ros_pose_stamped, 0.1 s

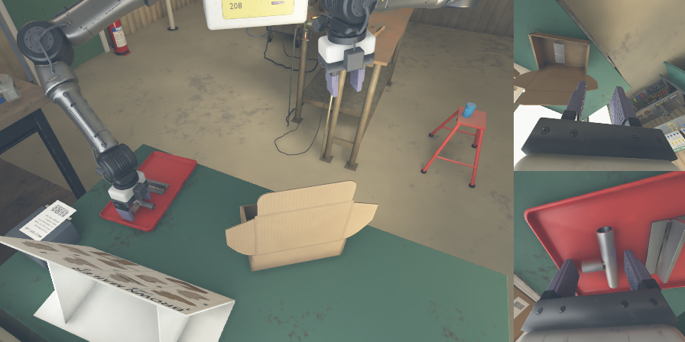R 404 -425 863, 0 0 -100, -86 50 0, 74. L 503 103 1250, 0 14 -99, -1 99 14, 40. Base. Camera 1081 -188 1605, -71 13 -70, 18 98 -1
right_pose: {position: {x: 0.4040, y: -0.4255, z: 0.8628}, orientation: {x: 0.498, y: -0.867, z: -0.002, w: 0.002}}
right_gripper: {position: 0.0736}
left_pose: {position: {x: 0.5028, y: 0.1030, z: 1.2497}, orientation: {x: 0.006, y: -0.998, z: -0.069, w: 0.000}}
left_gripper: {position: 0.0403}
base: {forward: 0.0000, left: 0.0000, turn_left: 0.000}

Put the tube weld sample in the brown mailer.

right_pose: {position: {x: 0.4042, y: -0.4252, z: 0.8628}, orientation: {x: 0.498, y: -0.867, z: -0.002, w: 0.002}}
right_gripper: {position: 0.0336}
left_pose: {position: {x: 0.5027, y: 0.1030, z: 1.2497}, orientation: {x: 0.006, y: -0.998, z: -0.069, w: 0.000}}
base: {forward: 0.0001, left: 0.0001, turn_left: 0.000}
